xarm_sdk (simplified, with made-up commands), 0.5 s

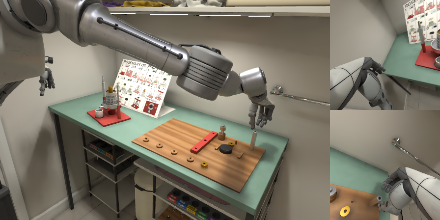R 584 -727 981, 0 0 -100, 86 -52 0, 33, tips 15 26 134, 25 75 135, 7 75 135, -11 43 71. L 370 236 1032, 0 0 -100, -82 -57 0, 104, tips 9 10 133, 25 -112 135, 6 -113 135, -11 -113 131. Base. Camera -316 -718 1370, 84 38 -38, 43 -90 3
right.set_servo_cartesian([583.6, -727.4, 980.8, -179.8, 0.0, 59.0])
right.set_gripper_position(267)
right.move_thumb(14.6, 26.3, 133.9)
right.move_index(25.4, 75.0, 135.3)
right.move_middle(7.1, 75.0, 135.2)
right.move_ring(-10.7, 43.0, 71.3)
left.set_servo_cartesian([370.4, 236.0, 1031.9, 179.8, 0.0, -55.0])
left.set_gripper_position(850)
left.move_thumb(8.8, 10.0, 133.1)
left.move_index(24.9, -112.4, 134.9)
left.move_middle(6.5, -112.6, 135.3)
left.move_ring(-11.3, -113.2, 131.3)
base.move(0.0, 0.0, 0.0)

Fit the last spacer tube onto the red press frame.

right.set_servo_cartesian([583.4, -727.2, 943.5, -179.8, 0.0, 59.0])
right.set_gripper_position(266)
right.move_thumb(14.8, 26.2, 133.9)
right.move_ring(-10.6, 43.0, 71.4)
left.set_servo_cartesian([370.2, 236.1, 1031.9, 179.8, -0.1, -55.0])
base.move(0.0, 0.2, 0.0)
